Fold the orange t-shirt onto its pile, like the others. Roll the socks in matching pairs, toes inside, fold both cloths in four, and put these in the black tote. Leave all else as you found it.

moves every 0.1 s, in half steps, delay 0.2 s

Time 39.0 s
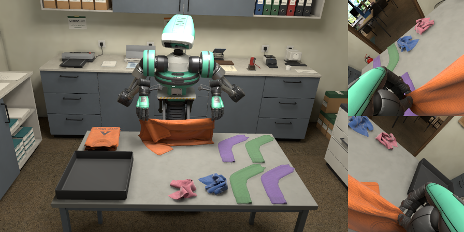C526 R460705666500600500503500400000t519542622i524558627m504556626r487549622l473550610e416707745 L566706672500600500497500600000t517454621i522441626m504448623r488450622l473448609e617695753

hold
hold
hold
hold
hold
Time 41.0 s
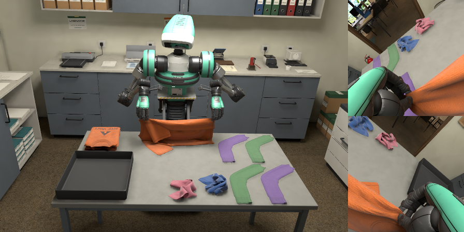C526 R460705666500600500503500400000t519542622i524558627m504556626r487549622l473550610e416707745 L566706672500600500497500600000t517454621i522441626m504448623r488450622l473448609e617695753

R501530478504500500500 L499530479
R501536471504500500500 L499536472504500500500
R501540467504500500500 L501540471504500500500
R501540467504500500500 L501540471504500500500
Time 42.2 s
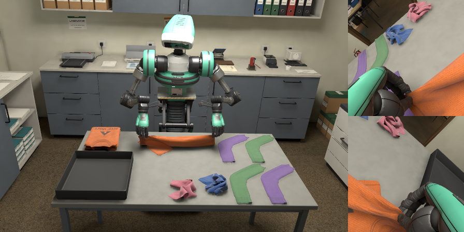C526 R460728648499599512503512401000t519542622i523558627m504556626r487549622l473550610e422708737 L567729655500599512497488599000t517454621i522441626m504448623r488450622l473448609e609700744

R501536464507500500500t502525488i501479491m500489495r500499499 L501534464507500500500
R503536463508500502500 L500534462509500499500
R502534461510500501500 L501534460510500501500
R501530460509500499500 L501532460508500502500
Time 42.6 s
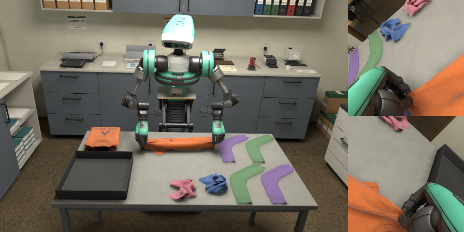C526 R460735641500599517503517401000t518542622i522558627m503555626r487548622l473550610e425707733 L567736648500598517497483598000t517454621i522441626m504448623r488450622l473448609e605701739

R503526458507500500500r500499500 L500526458507500500500
R503522458506500501500 L502522457506500499500
R502516466504500500500 L501516464504500500500
R501510476503500501500 L501510476503500501500
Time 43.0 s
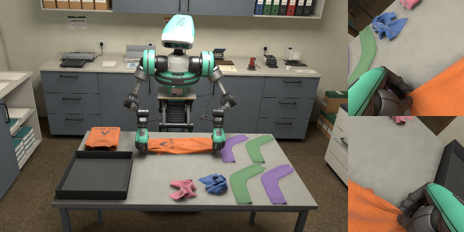C526 R461742632499597524503524403000t520541623i525557627m503555626r487548622l473550610e431704722 L567743638499597525497475597000t517454621i522441626m504448623r488450622l473448609e598700728

R500504488 L500504488
hold
hold
hold
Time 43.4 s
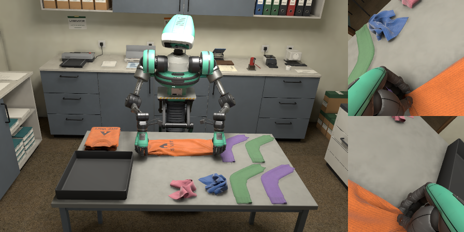C526 R461744628499597526503526403000t520541623i525557627m503555626r487548622l473550610e433702719 L567745635499596526497474596000t517454621i522441626m504448623r488450622l473448609e596699725

R500500500
hold
hold
hold
Rt499524489i495482492m502490495r500501500 Lt501481491i498519493m500504498
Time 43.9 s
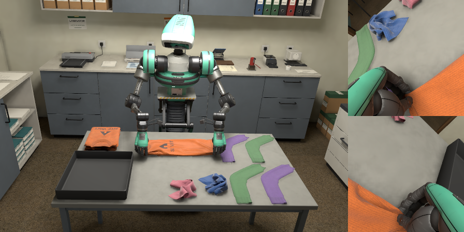C526 R461744628499597526503526403000t520541623i525557627m503555626r487548622l473550610e433702719 L567744635499597526497474597000t517454621i522441626m504448623r488450622l473448609e596699725

R499498498t497513495i496488495m501495497r500504500l499503500 L502498499t500492497i499512496m500501500r500497500l500497500
R501498497t496499500i497498498m501502498r500507500l499508500 Lt498506501i499503498m500495501r500493500l500494500
R501498497t497493502i499501499m500504499r501507500l500510500 L501498497t498511503i500500499m500493502r500493500l500494500
Rt496491501i499503499m500505499r500510500l500508500 Lt498514503i499498499m500492502r500492500l500495499
R499498498t497491501i500505500m500506500r500508500l500506500 L499498498t498512502i500495500m500493501r500493500l500494500
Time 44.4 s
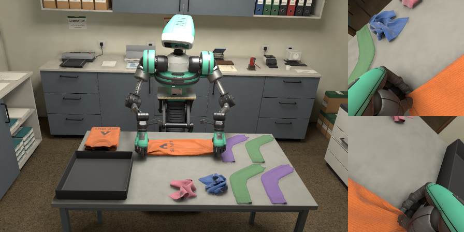C526 R461744628499597526503526403002t517540623i521557626m504557625r487553621l472555610e433702719 L568744635499597526497474597000t517456622i521442626m504445624r488446622l473444609e596699725

Rt499495500m500503500l500505500 Lt500506500i500497500m500497500l500494500
R500498500t500499500 L500498500t500501500r500498500
hold
hold
